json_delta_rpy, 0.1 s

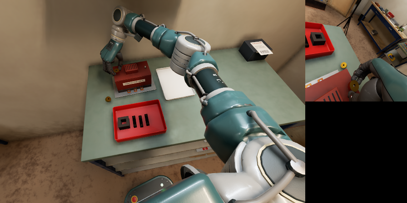R 633 -72 118, -1 0 -100, -37 93 0, 21, tips 16 28 124, 23 65 124, 6 64 124, -10 40 64, -21 39 58. Base. Head -24 57. Camera 120 -31 605, 49 -22 -84, -41 -91 0

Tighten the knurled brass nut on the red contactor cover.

{"arm": {"position": {"x": 0.0, "y": -1.5, "z": -0.2}, "rotation": {"roll": -0.1, "pitch": 0.1, "yaw": -10.4}, "grip": 0.05, "thumb": {"thumb_x": -0.8, "thumb_y": 1.7, "thumb_z": 0.2}, "index": {"index_x": 0.4, "index_y": -0.9, "index_z": 0.1}, "ring": {"ring_x": 0.0, "ring_y": 0.1, "ring_z": -1.2}}}
